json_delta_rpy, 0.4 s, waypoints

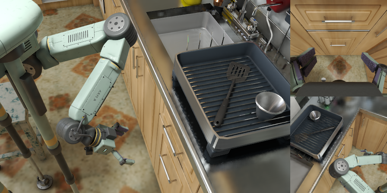R 204 -434 74, 50 -51 -70, -71 -70 0, 120. Camera -219 -718 931, 58 31 -75, 48 -88 2

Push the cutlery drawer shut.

{"done": true}
